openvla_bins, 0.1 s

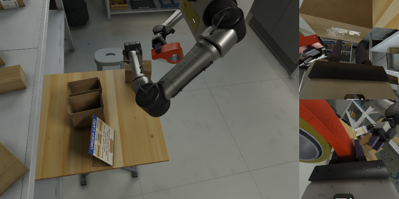R 60 -278 1261, -2 80 -60, -58 -49 -65, 30. L -90 -211 1176, -8 10 99, -100 0 -8, 39. Base. Camera 1079, 7 -60 -80

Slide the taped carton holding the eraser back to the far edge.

121 123 127 128 136 122 0 134 127 128 106 124 117 202 128 128 128
